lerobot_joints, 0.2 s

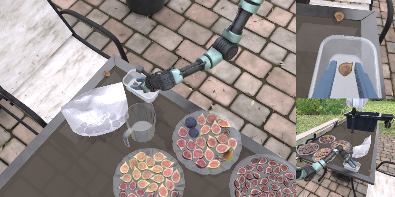R joints -1 33 21 72 -51 -87 -113, 531 -263 29, 0 -67 -74, -100 0 0, 33. Torso joints 510. Camera 1123 333 1442, -35 -32 -88, -60 80 -5
{"j1.pos": -0.9, "j2.pos": 32.8, "j3.pos": 20.5, "j4.pos": 71.8, "j5.pos": -50.6, "j6.pos": -87.1, "j7.pos": -112.7, "grip.pos": 41, "t1.pos": 509.6}

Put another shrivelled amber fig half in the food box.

{"j1.pos": -2.2, "j2.pos": 33.5, "j3.pos": 19.8, "j4.pos": 76.3, "j5.pos": -50.9, "j6.pos": -91.8, "j7.pos": -115.3, "grip.pos": 41, "t1.pos": 509.6}
